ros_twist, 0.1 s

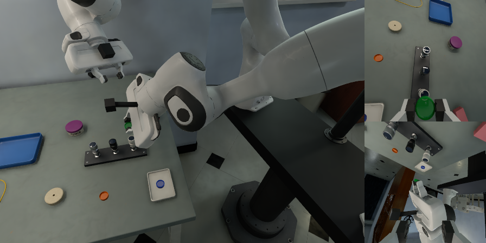R 672 -325 250, -20 77 -61, -89 -41 -22, 45. L 665 -194 160, 58 -27 -77, -13 -96 25, 25. Camera 706 259 606, -31 -64 -71, -91 41 3

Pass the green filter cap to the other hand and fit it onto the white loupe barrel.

right_twist: {linear: {x: 0.003, y: -0.120, z: 0.043}, angular: {x: -0.44, y: -0.42, z: 0.24}}
right_gripper: {position: 0.045}
left_twist: {linear: {x: -0.001, y: -0.051, z: -0.092}, angular: {x: 0.59, y: -0.09, z: -0.24}}
left_gripper: {position: 0.000}
